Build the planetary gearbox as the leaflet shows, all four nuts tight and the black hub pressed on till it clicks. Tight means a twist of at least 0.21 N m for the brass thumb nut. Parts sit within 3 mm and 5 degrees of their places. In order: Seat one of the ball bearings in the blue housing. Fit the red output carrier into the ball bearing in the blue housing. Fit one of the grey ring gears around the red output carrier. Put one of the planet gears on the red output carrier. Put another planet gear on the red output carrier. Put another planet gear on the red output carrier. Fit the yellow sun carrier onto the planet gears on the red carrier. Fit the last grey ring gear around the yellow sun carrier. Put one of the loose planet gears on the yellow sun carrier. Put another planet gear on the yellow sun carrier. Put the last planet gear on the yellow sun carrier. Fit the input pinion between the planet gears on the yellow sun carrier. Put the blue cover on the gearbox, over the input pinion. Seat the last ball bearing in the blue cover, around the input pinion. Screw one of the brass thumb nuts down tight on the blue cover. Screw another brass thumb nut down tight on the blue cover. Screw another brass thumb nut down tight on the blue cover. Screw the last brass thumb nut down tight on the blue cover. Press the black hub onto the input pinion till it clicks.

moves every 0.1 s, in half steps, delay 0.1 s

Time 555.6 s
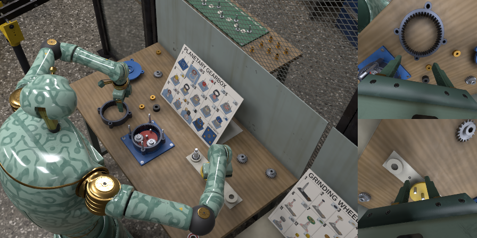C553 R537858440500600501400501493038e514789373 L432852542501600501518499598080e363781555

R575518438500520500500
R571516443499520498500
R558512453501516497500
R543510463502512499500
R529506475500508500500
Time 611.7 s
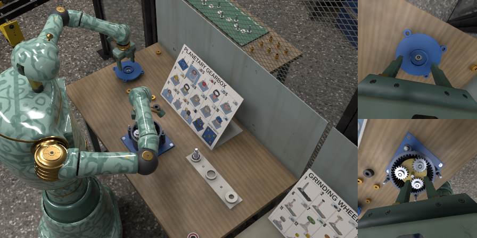C553 R461845500501600500496500400034e468795428 L428862614501600500569499572074e360781610

R597486469
R601498469
R603510468
R600522467502500499500
R597528469
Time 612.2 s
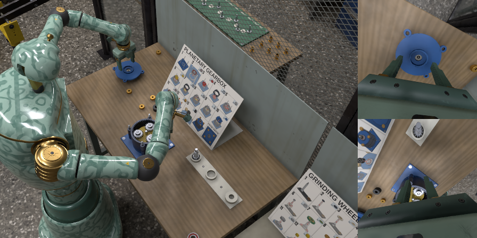C553 R488843492501600500496500400034e468795422 L428862614501600500569499572074e360782610

R590530471
R579528476
R564522481
R546514487
R531510490
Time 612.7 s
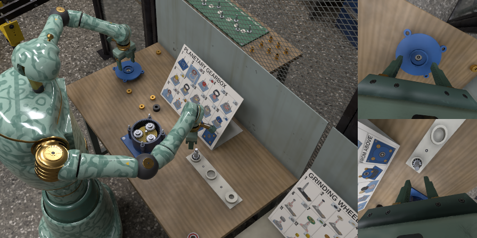C553 R511850484500600501496501400034e467798426 L428862614501600500569499572074e360782610

R515504498
R506502498
hold
hold
hold
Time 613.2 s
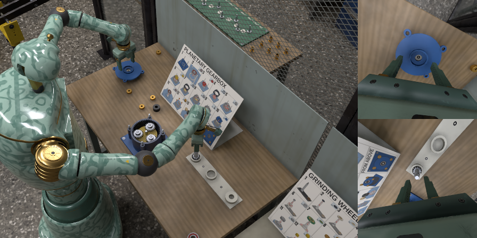C553 R516852483501600501496501400034e467797428 L428862614501600500569499572074e360782610

hold
R498510501
R498522501
R498534501
R498540501
R498540501
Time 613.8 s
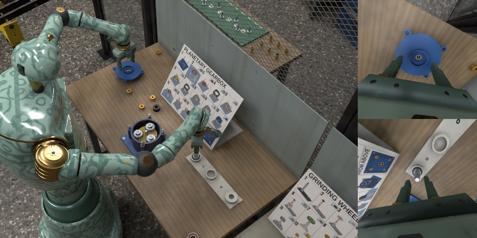C553 R516857483501600501496501400034e466799429 L428862614501600500569499572074e360782610

R500536500
R500528500
R500520500
hold
hold
